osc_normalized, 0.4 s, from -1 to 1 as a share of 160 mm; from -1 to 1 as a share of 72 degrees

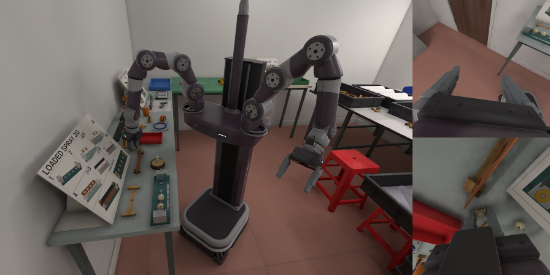R 346 -388 17, 1 -17 -98, 100 5 0, 26. L 261 434 182, 73 -13 -67, -29 -95 -14, 94. Base. Camera 867 476 650, -71 -49 -51, -59 81 4

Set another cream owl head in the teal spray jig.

[0.160, 0.183, 0.414, 0.033, -0.044, 0.064, 1.00, 0.000, 0.000, 0.000, 0.000, 0.000, 0.000, -1.00, 0.000, 0.000, 0.000]
